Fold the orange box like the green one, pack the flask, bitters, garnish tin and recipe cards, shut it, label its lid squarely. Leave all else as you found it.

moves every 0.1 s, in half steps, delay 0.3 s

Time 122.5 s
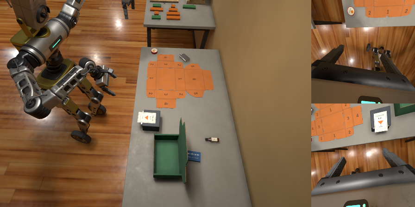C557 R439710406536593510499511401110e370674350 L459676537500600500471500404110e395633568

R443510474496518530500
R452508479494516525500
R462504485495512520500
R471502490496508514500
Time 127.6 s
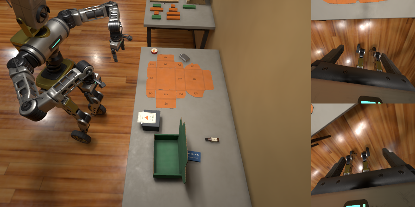C557 R417715397500600500472500404110e367674348 L442715479500600500471500404110e427675548

B501500503
B505500514
B511500530
B517501545
R504500503 L504502503 B521501557
B524501566
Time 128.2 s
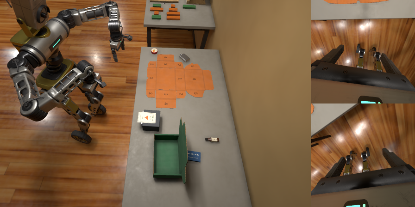C557 R419715398500600500473501404110e369674348 L442715480500600500473500404110e427675549

L500500502 B526502570
B526502569
B524501564
B520501556
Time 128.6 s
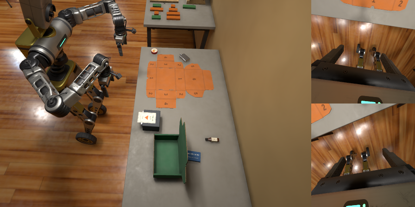C557 R440715414500600500492500400110e406674357 L448715499500600500491500400110e418675566

B515501543
B510501528
hold
R499500496 L501498496 B507500499
